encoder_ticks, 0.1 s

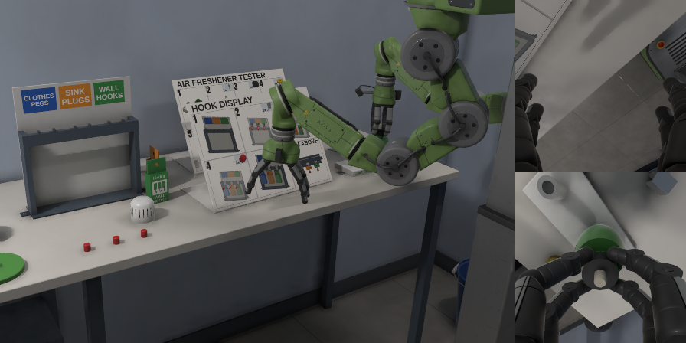R joints -12 5 57 57 104 165 150, 537 -100 120, 0 0 -100, 84 -54 0, 13, tips 19 -14 145, 18 15 145, -18 14 145, -18 -15 145. L joints 38 -33 68 83 67 -154 75, 350 398 76, 7 0 -100, -67 -74 -5, 126, tips 18 74 147, 18 -74 147, -18 -74 147, -18 74 147. Torso joints 737. Base. Camera -831 1150 691, 80 -47 -37, -49 -87 3
1910,2103,2697,2693,3236,3927,3750,13,19,-14,145,18,15,145,-18,14,145,-18,-15,145,2485,1672,2820,2996,2816,301,2907,126,18,74,147,18,-74,147,-18,-74,147,-18,74,147,737,0,0,2048

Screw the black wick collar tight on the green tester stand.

1910,2102,2699,2691,3235,3926,3802,0,18,0,139,19,-8,134,-17,-9,134,-17,9,133,2485,1672,2821,2996,2816,301,2907,126,18,74,147,18,-74,147,-18,-74,147,-18,74,147,737,0,0,2048
